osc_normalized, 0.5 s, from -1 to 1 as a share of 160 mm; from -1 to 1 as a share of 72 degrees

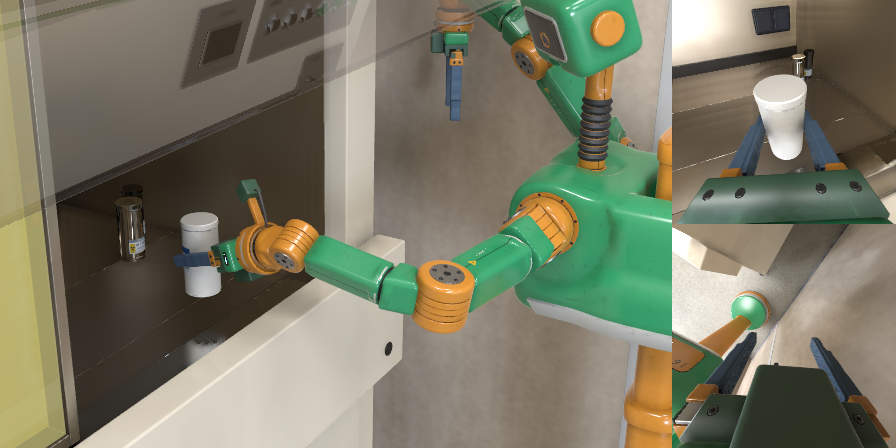R 369 -192 1172, -1 0 -100, 50 -87 -1, 80. L 506 373 1072, 90 -26 -36, -27 -96 1, 48. Camera -420 1545 1734, 47 -79 -38, -86 -51 0

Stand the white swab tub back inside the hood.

[0.004, -0.001, 0.001, 0.000, 0.000, 0.000, -1.00, 0.479, 0.442, -0.189, -0.002, 0.005, 0.272, 0.03]
